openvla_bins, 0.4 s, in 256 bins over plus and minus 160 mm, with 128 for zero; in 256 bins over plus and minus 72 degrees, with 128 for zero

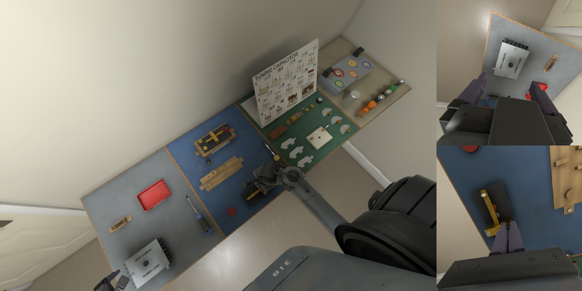R 189 176 894, 1 36 93, -49 -81 32, 7. L -298 454 614, 0 23 97, -69 -70 17, 94. Base. Head -36 69. Camera 956, 0 -36 -93

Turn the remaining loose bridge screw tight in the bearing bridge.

128 128 128 128 136 149 0 128 128 128 128 128 128 255 128 128 128 128 128
